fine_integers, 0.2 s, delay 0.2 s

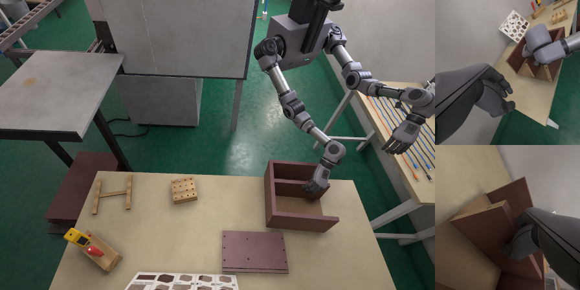R 676 -288 889, -23 -40 -89, 87 -49 -1, 11, tips 15 35 124, 22 60 125, 5 61 126, -12 61 122, -31 61 109. L 710 36 1093, 2 -3 -100, -43 90 -3, 16, tips 15 -32 124, 22 -63 125, 5 -62 125, -12 -63 122, -32 -64 110. Base. Camera 925 -926 1855, -54 28 -79, 41 91 3
67611,-28849,88943,24574,14395,-6042,1101,1540,3458,12422,2164,6047,12542,500,6070,12582,-1197,6065,12194,-3100,6100,10899,71016,3588,109320,-6924,30544,-500,1565,1469,-3190,12402,2185,-6274,12537,500,-6236,12536,-1221,-6313,12152,-3155,-6368,10974,0,0,0

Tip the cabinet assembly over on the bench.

68122,-28287,88533,24314,14054,-6491,0,2592,8747,8418,1864,2895,10830,500,4070,11568,-1100,5095,11818,-3400,5801,10801,71069,3526,109340,-6924,30545,-517,1577,1475,-3169,12405,2174,-6259,12532,500,-6251,12543,-1270,-6361,12157,-3179,-6359,10976,-11,-12,0
